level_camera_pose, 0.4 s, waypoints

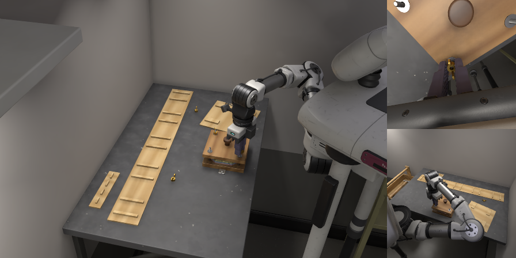R 169 902 1090, 0 100 1, 61 -1 79, 13. Base. Camera 987, 1 60 80, 100 -1 0
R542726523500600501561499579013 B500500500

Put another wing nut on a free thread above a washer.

R542728523500600501561499579000
